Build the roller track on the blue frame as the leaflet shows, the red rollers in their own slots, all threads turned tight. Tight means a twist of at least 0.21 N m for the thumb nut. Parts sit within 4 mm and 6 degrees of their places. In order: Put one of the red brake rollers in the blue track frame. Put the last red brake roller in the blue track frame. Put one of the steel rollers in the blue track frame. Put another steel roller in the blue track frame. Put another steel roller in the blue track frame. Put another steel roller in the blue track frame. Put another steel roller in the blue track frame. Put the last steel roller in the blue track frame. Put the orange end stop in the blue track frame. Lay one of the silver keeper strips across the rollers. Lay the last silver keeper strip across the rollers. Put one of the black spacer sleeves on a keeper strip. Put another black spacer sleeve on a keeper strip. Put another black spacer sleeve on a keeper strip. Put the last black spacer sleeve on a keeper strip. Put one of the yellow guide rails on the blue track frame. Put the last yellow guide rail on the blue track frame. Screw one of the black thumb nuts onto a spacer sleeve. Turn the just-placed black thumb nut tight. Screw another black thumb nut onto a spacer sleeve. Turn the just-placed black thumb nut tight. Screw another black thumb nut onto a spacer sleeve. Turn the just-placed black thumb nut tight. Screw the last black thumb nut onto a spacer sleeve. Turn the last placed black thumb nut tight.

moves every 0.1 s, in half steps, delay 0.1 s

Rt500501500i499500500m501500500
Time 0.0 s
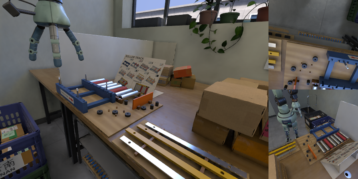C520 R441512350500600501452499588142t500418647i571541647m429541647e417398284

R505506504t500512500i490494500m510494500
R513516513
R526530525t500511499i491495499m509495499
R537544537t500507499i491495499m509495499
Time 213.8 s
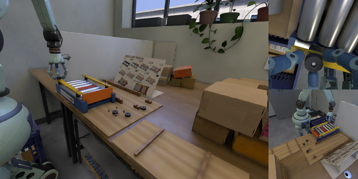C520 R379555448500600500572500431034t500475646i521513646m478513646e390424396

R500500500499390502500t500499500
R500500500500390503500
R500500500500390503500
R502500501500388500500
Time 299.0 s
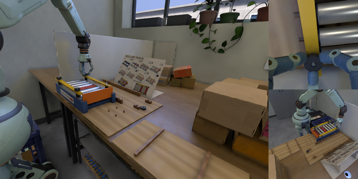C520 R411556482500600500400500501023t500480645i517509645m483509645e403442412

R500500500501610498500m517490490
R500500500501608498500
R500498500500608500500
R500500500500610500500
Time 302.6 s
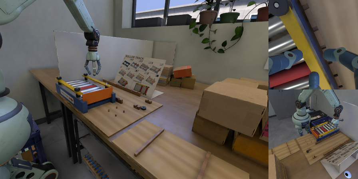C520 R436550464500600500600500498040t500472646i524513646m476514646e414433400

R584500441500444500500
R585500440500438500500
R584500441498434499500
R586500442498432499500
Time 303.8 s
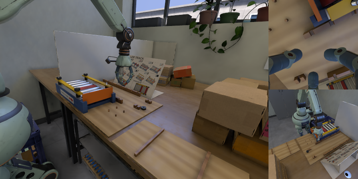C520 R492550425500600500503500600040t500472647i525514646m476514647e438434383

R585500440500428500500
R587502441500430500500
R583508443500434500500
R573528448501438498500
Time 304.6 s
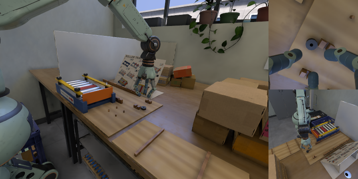C520 R519563406499600500421499561040t500472647i525514646m476514647e457449377

R500540500501464498500
R500520500501480498500
hold
hold
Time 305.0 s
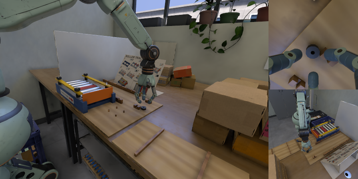C520 R520569406500600500412500547040t500472647i525514646m476514647e458452377

R499498502500500500500
R500502500
R500514503
R502526504
R501536506
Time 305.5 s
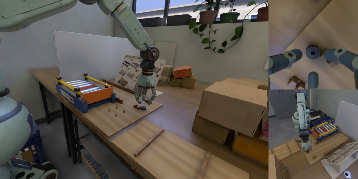C520 R520572406500600500412500547040t500472647i525514646m476514647e459454378

R499542504
R500538503
R500528500t500506500i496498501m504498500
R500514500i492496501
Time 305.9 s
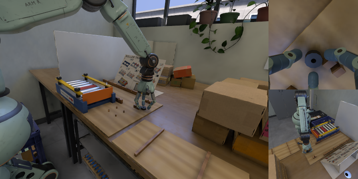C520 R520579407500600500412500547040t500472647i525514646m476514647e461458379

Rt500506499i494497500m504497500
R500500500t500506500i495497500m504497500
Rt500504500i497498500m504497500
Rt500501500i499499500m501500500
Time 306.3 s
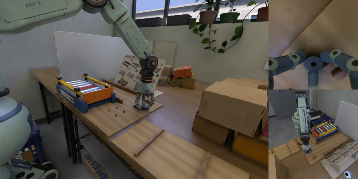C520 R520580407500600500412500547026t500480647i518510647m481511647e461459380

Rt500503498i493496497m505497498
R500498500t500507496i489494494m510495495
R500484500t500509496i487493493m512493494
R500464500t500509496i487493493m512493494
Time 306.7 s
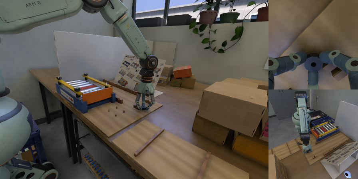C520 R520579407500600500412500547024t500480646i517510646m482510646e461458379

R500436500t500509496m512494494
R499414502i488492494
R492400504500490500500
R480400510499480502500
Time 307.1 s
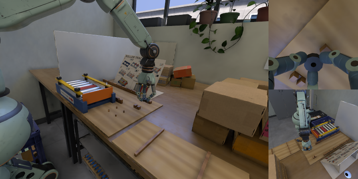C520 R519561407501600500410500544023t500481646i517510646m482510646e455447377

R454418523499474502500
R432442535499468502500
R413468544499464502500
R405488547502460501500
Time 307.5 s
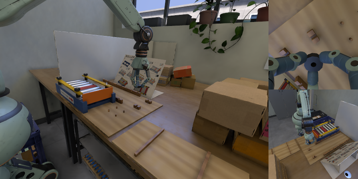C520 R505548414500600500403500522023t500481646i517509646m482510646e444435378

R403498549502458501500
R403500549499458502500
R402500548499458502500
R402500548502458501500
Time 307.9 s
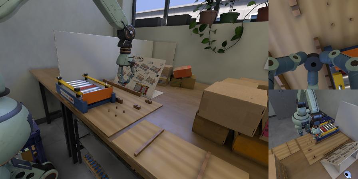C520 R484548425501600499400500491023t500481646i517509646m482510646e433429382

R402500548502458501500
R405500547500460503500
R412498545500462503500
R421500540500466500500
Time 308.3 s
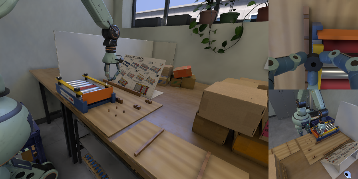C520 R463547435500600500408500461023t500481646i517509646m482510646e424426385

R442506528500472500500
R466510517500476503500
R485508506500486503500
hold
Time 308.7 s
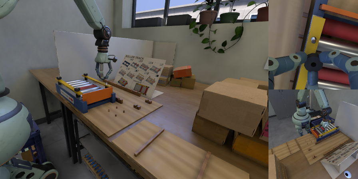C520 R455549440500600500416500446023t500481646i517509646m482510646e421426387

R500500500
hold
hold
R507500498500494500500
R513502493500486500500
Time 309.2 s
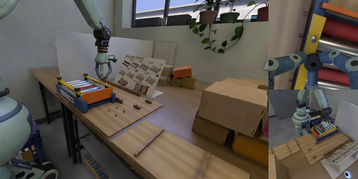C520 R455549439500600500417500444023t500481646i517509646m482510646e421426387

R523504487500480500500
R527504485500476500500
R521508489500478500500
R513512493500486500500
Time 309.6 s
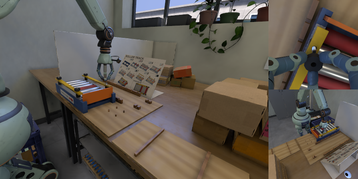C520 R459550437500600500426500433023t500481646i517509646m482510646e423426387

R507514498500494500500i487492493m512496495
R503512500
R500512500
R500514500
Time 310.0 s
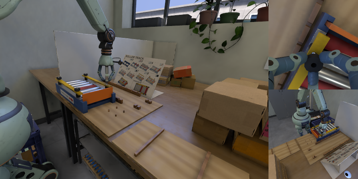C520 R461552436500600500429500430023t500481645i516510646m482510646e425428387

R500514500500500500500
hold
hold
R502510497
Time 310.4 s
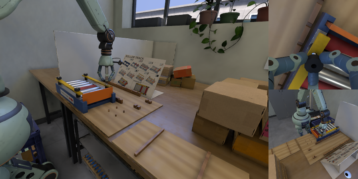C520 R461552436500600500429500430023t500482645i516510645m482511646e425428387

R504510495
R503510500
R501502506
R498498506
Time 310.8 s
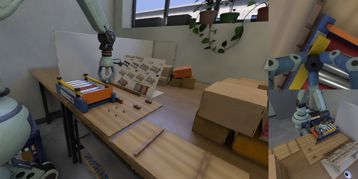C520 R461554436500600500429500430023t500481646i517510646m482511646e425429388

R496498505m512493495
R494500501
R494500498
R495500496
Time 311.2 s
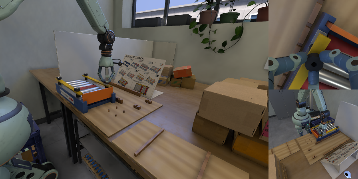C520 R461553436500600500429500430023t500481646i518509646m483510646e425428388

R499500494
R504500495m510495495
R504500498
R502502501
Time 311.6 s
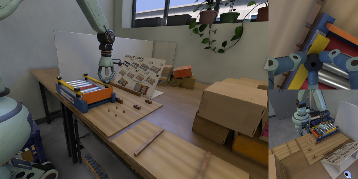C520 R461553436500600500429500430023t500480646i517509646m482510646e425428388

R498502503
hold
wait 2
R500502500
R500506500
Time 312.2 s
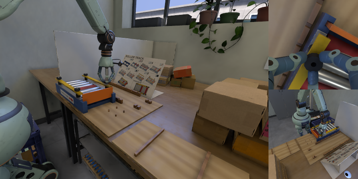C520 R461554436500600500429500430023t500480646i517509646m482510646e425429388

R500506500
R500504500500508500500
R500504500500546500500
R500504500500588500500
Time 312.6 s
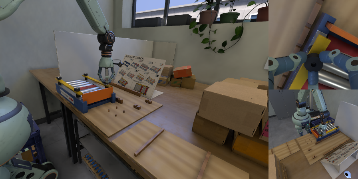C520 R461554436500600500424500435023t500480646i518509646m483510646e426429388

R500504500500608500500i486494493m510493495
R499504502498612499500
R499504502498614499500
R499504502498614499500
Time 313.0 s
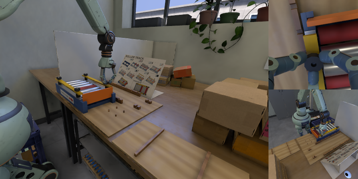C520 R461555436500600500400500508023t500480646i518509646m483510645e426429388

R500504500500612500500
R499504502500614500500
R499504502498614499500
R499504502498612499500
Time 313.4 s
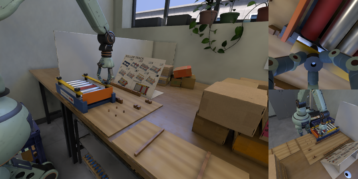C520 R461555436500600500440500580023t500480646i517508646m483509645e426429388

R500504503500612500500
R502504501501612498500
R502504501500612497500t501510496i486495494m510495496
R499504502498612499500
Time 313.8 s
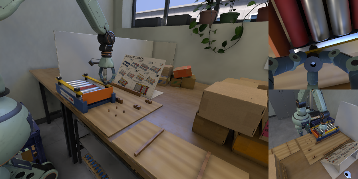C520 R461555436500600500519500598023t500480646i517508646m483509645e426429388

R500504503500614500500
R502504501500614500500
R502504501500614500500
R502504501500614497500
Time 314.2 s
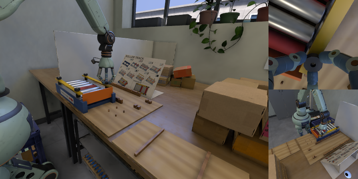C520 R461555436500600500586500551023t500480646i517509646m482509646e426429388

R502504501500614497500
R502504501500614500500
R502504501500612500500
R500504500498614499500
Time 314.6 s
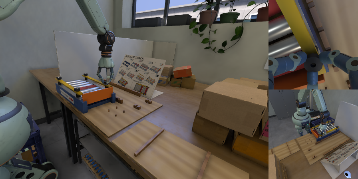C520 R461555436499600500595501470023t500480646i517509645m482509646e426429388

R500504500498614499500
R500504500500614497500
R500504500500612497500
R500504500500612500500
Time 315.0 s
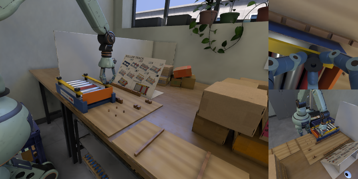C520 R461555436500600500541500409023t500481646i517509646m482510646e426429388

R500504500500614500500
R500504500498606499500t501507497i490495496m508495496
R500504500498568499500t500502499i497498499m503498499
R500504500500526500500t500499500i501500500m499500500
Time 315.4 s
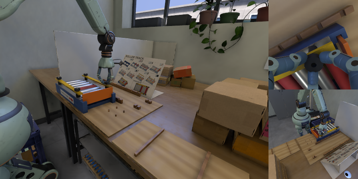C520 R461555436500600500466500406023t500481646i517510646m482510646e426429388

R500504500500506500500t500497500i502502500m497501500
Rt500496500i502502500m497502500
Ri502502500
hold
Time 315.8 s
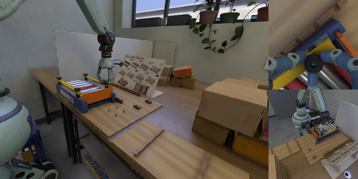C520 R461555436500600500461500408030t500477646i520511646m480511646e426429389

R500500500500492500500t500499500i502501500m499501500
R500500500500450500500t500499500
R500500500500406500500t500498500m499501500
R500500500502386501500t500499501
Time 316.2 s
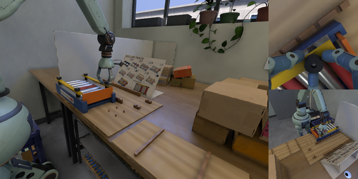C520 R461555436500600500485500401033t500475646i521512646m478512646e426429389

R500500500500382503500t500499501
R500498500500380503500i501501500
R500498500502380501500
R500500500502382501500
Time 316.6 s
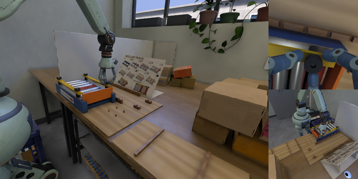C520 R461555436500600500567500426035t500474647i522513646m478513646e426429388

R500500500500380500500
R500500500500382500500
R500500500502382501500
R500500500500382503500
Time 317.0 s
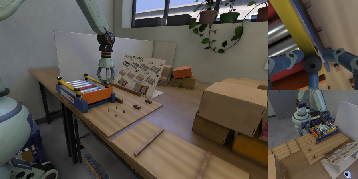C520 R461555436500600500600500506036t500474647i523513646m478513646e426429388

R500500500499380502500
R500500500500380500500
R500500500502380501500
R500498500500382503500
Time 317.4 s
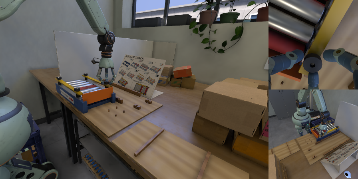C520 R461555436500600500566500575036t500474647i523513646m478513646e426429389

R500500500500382503500
R500500500500382500500
R500500500500380500500
R500498500502380501500
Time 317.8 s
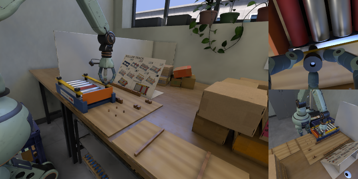C520 R461555436500600500472500596036t500474647i523513646m478513646e426429389

R500500500502380501500
R500500500500382500500
R500500500500382500500
R500500500500380500500
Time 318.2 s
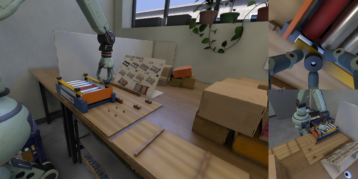C520 R461555436500600500407500537036t500474647i523513646m478513646e426429388

R500500500500382503500t500505500i496498501m503498501
R500500500500380503500
R500500500500390500500t500506500i496497500m504498500
R500498500500432500500t500502499m502499499
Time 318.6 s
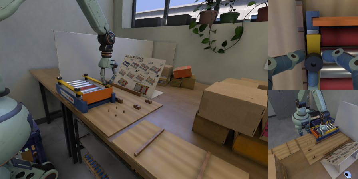C520 R461555436500600500412499452029t500478647i520512647m480512647e426429389

R500498500500486500500t500505498i494496497m506496497
R500500500501550498500t500508496i489493494m510494495
R500500500501596498500t500508497i490494495
R500500500500616500500i489494495m509494496
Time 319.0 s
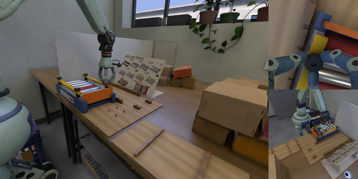C520 R461555436500600500410500457024t500481646i518510646m483511646e426429388

R500500500498620499500t500508497i488494495m510493496
R500498500498618499500t500509496i487494494m511492495
R500498500500618500500t500510496i486493494m511491494
R500500500500618500500
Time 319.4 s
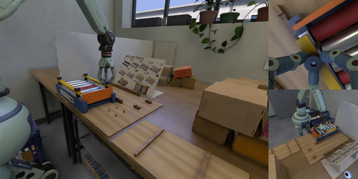C520 R461555436500600500410500544024t500481646i518510646m483510646e426429388

R500500500498620499500i486494494
R500500500498620499500
R500500500498618499500
R500500500500618500500
